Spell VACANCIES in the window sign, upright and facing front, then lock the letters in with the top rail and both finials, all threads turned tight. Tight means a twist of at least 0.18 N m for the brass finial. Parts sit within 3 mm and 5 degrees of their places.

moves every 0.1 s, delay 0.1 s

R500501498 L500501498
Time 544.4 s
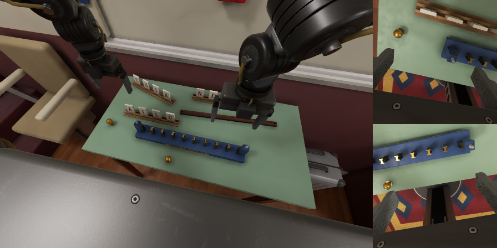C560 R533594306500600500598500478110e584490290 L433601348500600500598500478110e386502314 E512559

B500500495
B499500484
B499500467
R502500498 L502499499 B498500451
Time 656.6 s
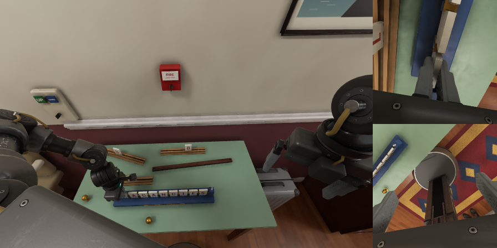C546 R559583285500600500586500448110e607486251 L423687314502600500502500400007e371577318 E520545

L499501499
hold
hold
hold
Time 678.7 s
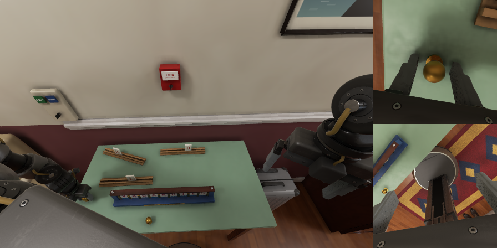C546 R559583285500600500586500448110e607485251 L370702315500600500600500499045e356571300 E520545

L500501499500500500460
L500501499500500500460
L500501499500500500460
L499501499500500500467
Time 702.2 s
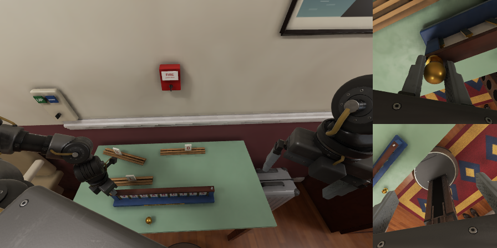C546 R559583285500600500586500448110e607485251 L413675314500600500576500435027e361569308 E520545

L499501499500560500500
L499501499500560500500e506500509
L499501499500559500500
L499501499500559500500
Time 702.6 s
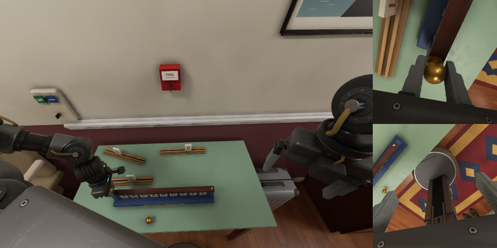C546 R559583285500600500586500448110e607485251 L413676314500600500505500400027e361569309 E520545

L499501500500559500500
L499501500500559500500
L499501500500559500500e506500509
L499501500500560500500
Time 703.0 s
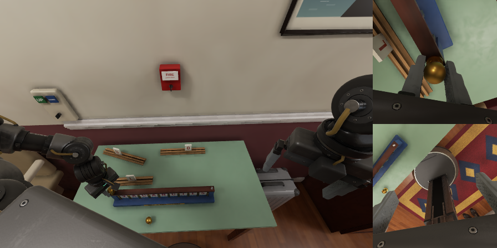C546 R559583285500600500586500448110e607486251 L413676314500600500432500427027e361569309 E520545

L499501500500559500500
L499501500501558500500
L499501500501559500500e506499509
L499501500500559500500
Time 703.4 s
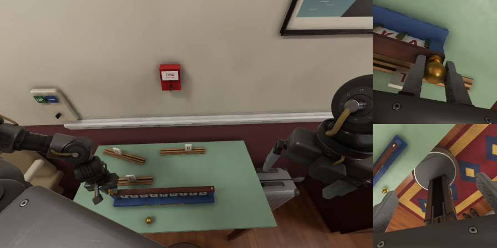C546 R559583285500600500586500448110e607486251 L413676314500600500400500499027e361568309 E520545

L500501500500559500500
L500501500500560500500
L500501500500559500500
L500501500500559500500
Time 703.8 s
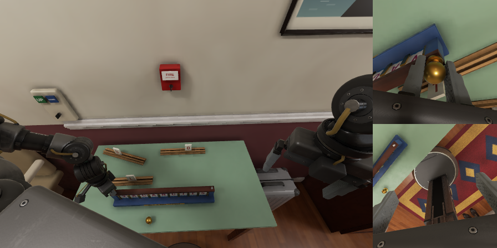C546 R559583285500600500586500448110e607485251 L413676314500600500430500571027e362568309 E520545

L500501500500559499500e506499508
L500501500500559499500
L500501500500559500500
L500501499500559500500
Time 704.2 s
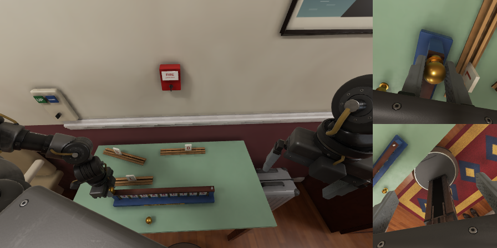C546 R559583285500600500586500448110e607486251 L413676314500600500503500600027e362568310 E520545

L500501499500556500500
L500501499500536500500
L500501499500516500500
hold
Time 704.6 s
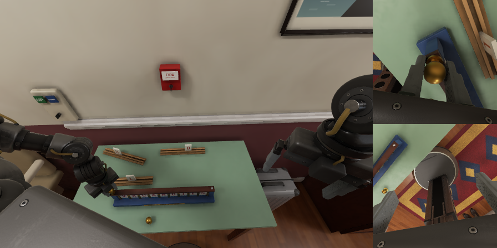C546 R559583285500600500586500448110e607485251 L413676314500600500567500574027e362568309 E520545

hold
L500501499500502500510
L500501499500500500500
L500501499500481500500
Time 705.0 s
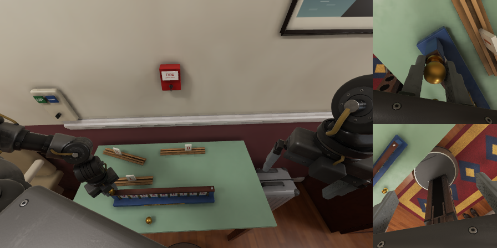C546 R559583285500600500586500448110e607485251 L413676314500600500570500572027e362568309 E520545

L500501498500458500500e507500510
L499501498500444500500
L499501499500440500500
L499501498500439500500
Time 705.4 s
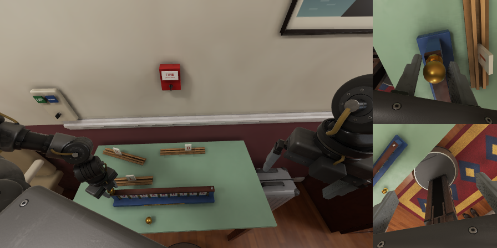C546 R559583285500600500586500448110e607485251 L413675314500600500531500595037e362567310 E520545

L500501499500440500500
L500501499500440500500
L500501499500440500500e506501508
L499501498500439500500
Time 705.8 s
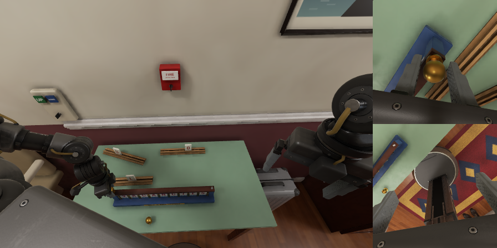C546 R559583285500600500586500448110e607485251 L413675314500600500452500588037e362568309 E520545

L499501499501441500500
L499502499500441500500
L500501498500440500500e507500510
L500501498500440500500
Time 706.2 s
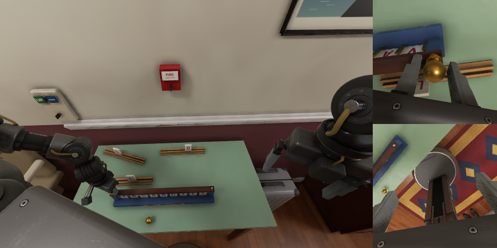C546 R559583285500600500586500448110e607486251 L413676314500600500403500524037e361568309 E520545

L500501499500440500500
L499501499500440500500
L499501499500440500500
L499501498500441500500
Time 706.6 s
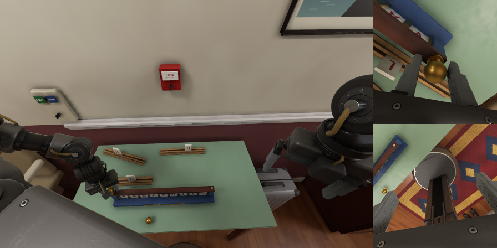C546 R559583285500600500586500448110e607485251 L413676314500600500416500445037e361568309 E520545

L500501498500441500500
L500501499500441500500
L500501499500440500500e507500510
L499501499500440500500
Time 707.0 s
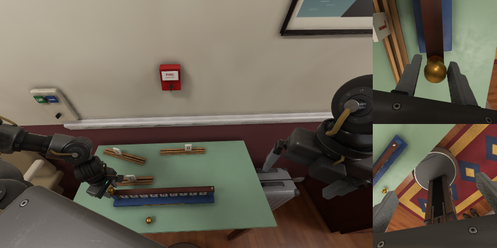C546 R559583285500600500586500448110e607485251 L413676314500600500482500402037e361569308 E520545

L500501499500440500500
L499501498500440500500
L500501498500440500500
L500501499500440500500
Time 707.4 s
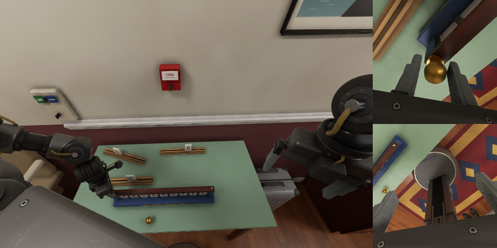C546 R559583285500600500586500448110e607485251 L413676314500600500559500419037e361569308 E520545

L500502499500444500463
L499501499500464500500
L499501499500491500500
L499501498500523500500e505500508
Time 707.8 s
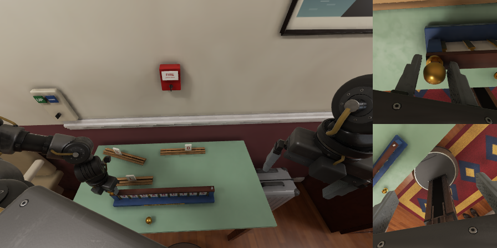C546 R559583285500600500586500448110e607485251 L413676314500600500598500478037e361569308 E520545

L500501498500545500500
L500501499500556500500
L499501499500559500500
L499501499500559500500e506500509
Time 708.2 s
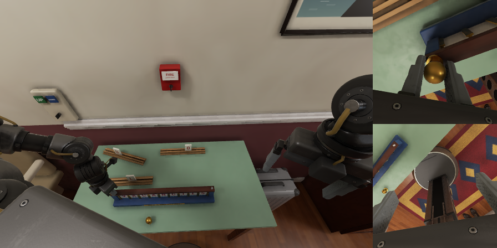C546 R559583285500600500586500448110e607485251 L413676314500600500576500435027e361569308 E520545

L499501499500559500500
L499501499500559500500
L499501499500559500500
L499501500500559500500
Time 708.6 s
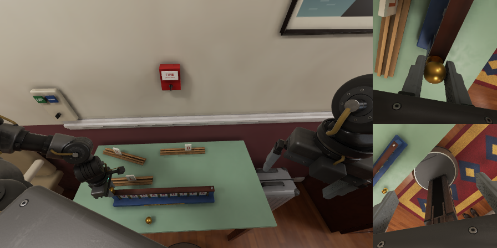C546 R559583285500600500586500448110e607485251 L413676314500600500506500400027e361569309 E520545

L499501500500560500500e507499510
L499501500500560500500
L499501500500559500500
L499501500500559500500
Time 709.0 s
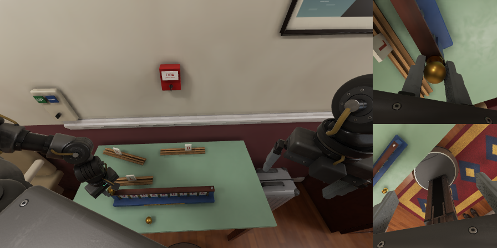C546 R559583285500600500586500448110e607485251 L413676314500600500432500427027e362568309 E520545

L499501500500558500500
L499501500500559500500
L499501500500559500500e508500510
L499501500500559500500
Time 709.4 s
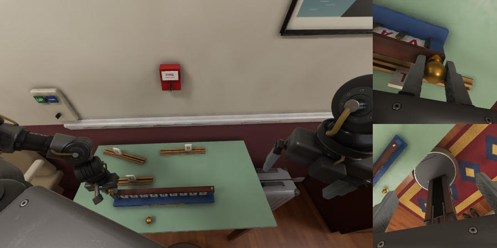C546 R559583285500600500586500448110e607485251 L413676314500600500400500499027e361569309 E520545

L500501500501559500500
L500501500501559500500
L500501500500559500500
L500501500500559500500e507501509
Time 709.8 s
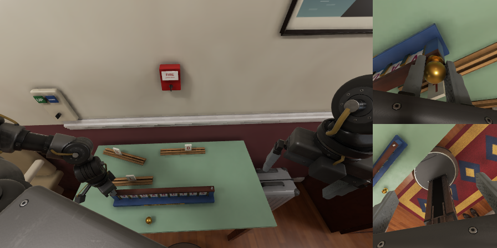C546 R559583285500600500586500448110e607485251 L413676314500600500430500571027e362568309 E520545

L500501500500559500500
L500501500500559500500
L499501499500560500500e506499509
L499502500500561500500
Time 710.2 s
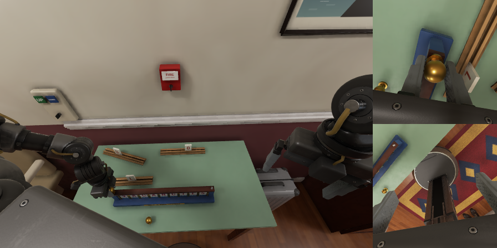C546 R559583285500600500586500448110e607485251 L413676314500600500501500600028e362568310 E520545

L499502500500556500500
L499502500500537500500
L500501500500517499500
L500501499
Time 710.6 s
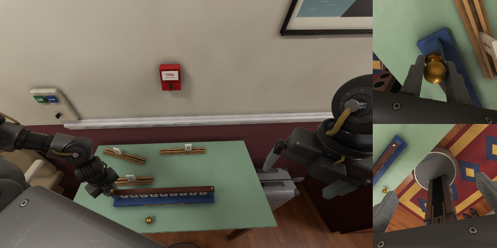C546 R559583285500600500586500448110e607485251 L413676314500600500566500575028e362568310 E520545

hold
hold
L500501499501505500500
L500501499501509500500
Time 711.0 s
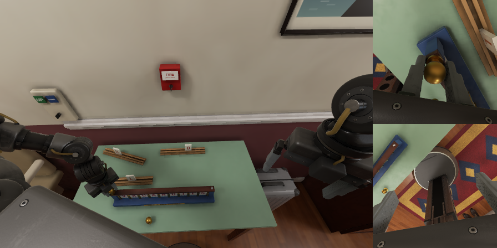C546 R559583285500600500586500448110e607485251 L413676314500600499569500573027e362568310 E520545

L500501499501509500500
hold
hold
hold
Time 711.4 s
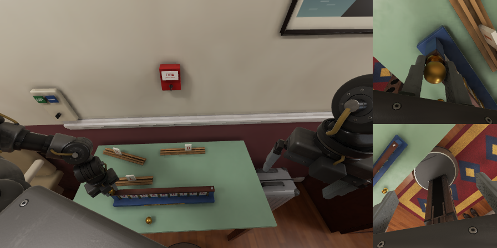C546 R559583285500600500586500448110e607485251 L413676314500600500575500566027e362568310 E520545

L500501499500500500519
hold
hold
hold
hold
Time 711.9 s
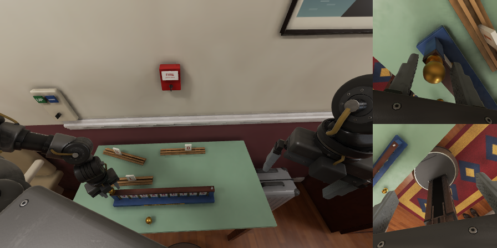C546 R559583285500600500586500448110e607485251 L413676314500600500575500566046e362568310 E520545

hold
L499501499500489500500
L499501499500468500500
L499501499500451500500
L499502498500443500500e507501509
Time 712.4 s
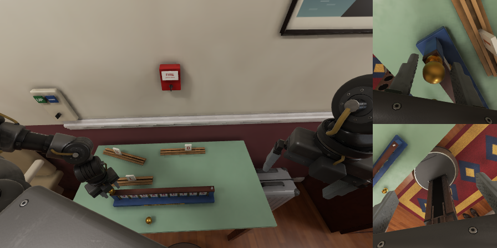C546 R559583285500600500586500448110e607485251 L413676314500600500562500578046e362568310 E520545

L499494498500454500500
L500480499500476500500
L504470496500490500500
L512468491500492500500
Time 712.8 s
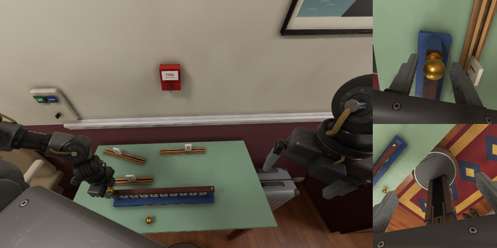C546 R559583285500600500586500448110e607485251 L413673314500600500507500600046e361566309 E520545

L520479486500487500500
L526497484500483500500
L529515482500481500500
L531522481500480500500
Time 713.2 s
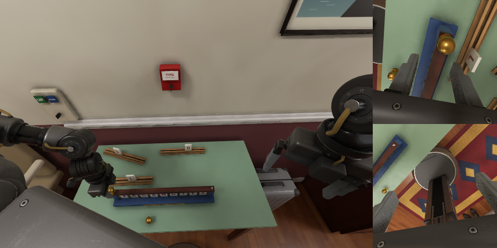C546 R559583285500600500586500448110e607485251 L420664311500600501490500600046e364565313 E520545

L532523481500479500500e548527539
L531523480500479500500e549526536
L530522480500480500500
L531522480500480500500
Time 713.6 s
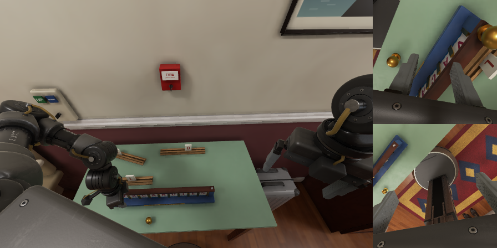C546 R559583285500600500586500448110e607485251 L432672303500600500463500593046e380576326 E520545

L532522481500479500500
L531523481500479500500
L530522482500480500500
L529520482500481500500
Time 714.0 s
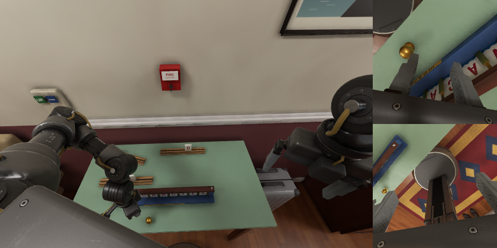C546 R559583285500600500586500448110e607485251 L444681296500600500439500579046e399589333 E520545

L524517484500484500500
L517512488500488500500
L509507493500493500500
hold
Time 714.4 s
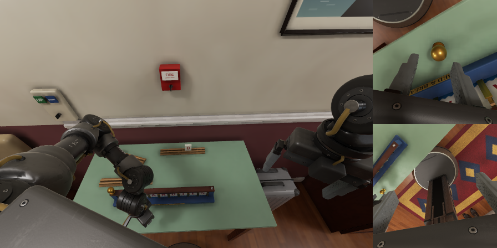C546 R559583285500600500586500448110e607485251 L453688290500600500423500564046e414598334 E520545

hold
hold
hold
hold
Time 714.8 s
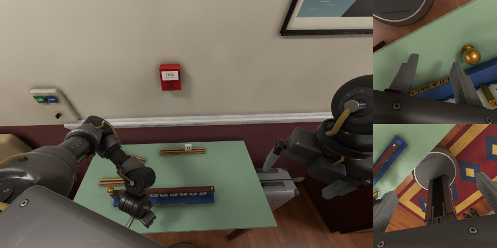C546 R559583285500600500586500448110e607485251 L454689290500600500422500562046e416599334 E520545

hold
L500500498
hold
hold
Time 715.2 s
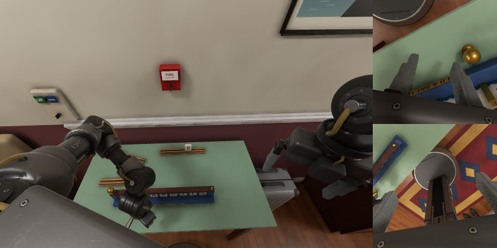C546 R559583285500600500586500448110e607486251 L454688290500600500422500562046e416599334 E520545

hold
L496500500501496500500
L492500503501491500500
L487500505500486500500e478488500
L484501507500482500500e473486498
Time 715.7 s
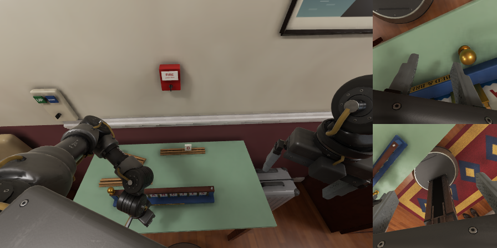C546 R559583285500600500586500448110e607486251 L452688291500600500417500556046e413599334 E520545

L482500508500480500500e470485496
L481500508500479500500e469486494
L482501508500479500500e471486494
L483501507500480500500
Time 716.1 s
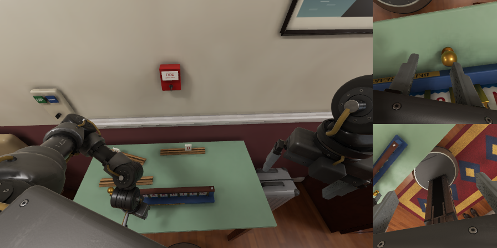C546 R559583285500600500586500448110e607485251 L446688294500600500405500532046e402595331 E520545

L487500506500485500500
L491501504500490500500
L495501502500495500500
hold
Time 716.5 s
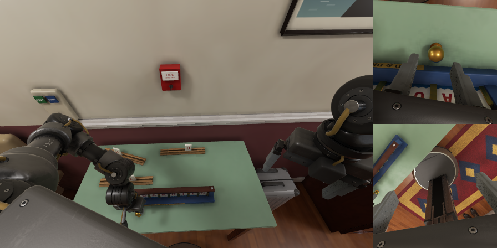C546 R559583285500600500586500448110e607486251 L441688297500600500401500513046e393592329 E520545

hold
hold
L500511498
L500521498
L499528498
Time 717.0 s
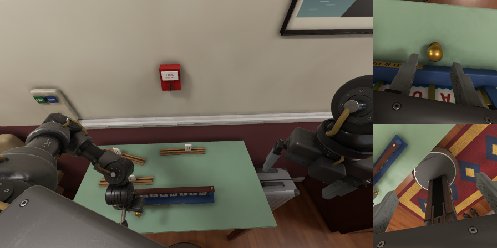C546 R559583285500600500586500448110e607486251 L441689297500600500401500512046e392592328 E520545

L499528499
L500523499
L500516499
L500509499
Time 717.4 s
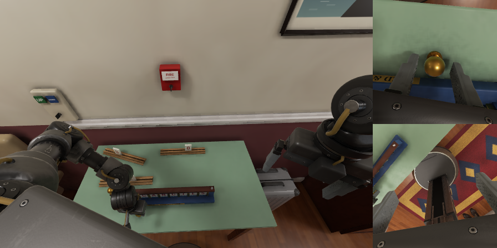C546 R559583285500600500586500448110e607486251 L441700297500600499401500512046e392597325 E520545

hold
hold
L499501499501500500460
L499501499501500500460
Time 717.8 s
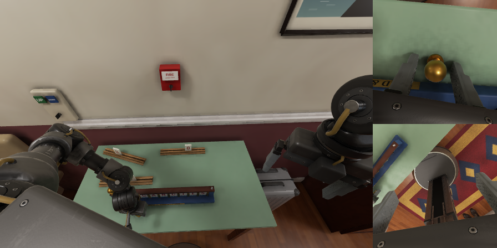C546 R559583285500600500586500448110e607486251 L441702297500600500401500512046e392599324 E520545

L499501498500500500460
L500501498500500500463
hold
hold
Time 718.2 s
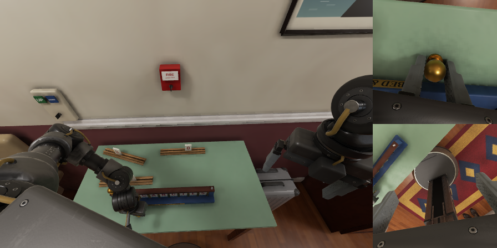C546 R559583285500600500586500448110e607486251 L441702297500600500401500512027e392599324 E520545

L499501499
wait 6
L501486500500499500500
L504470500500497500500e508482517
L515459503500493499500e521478525
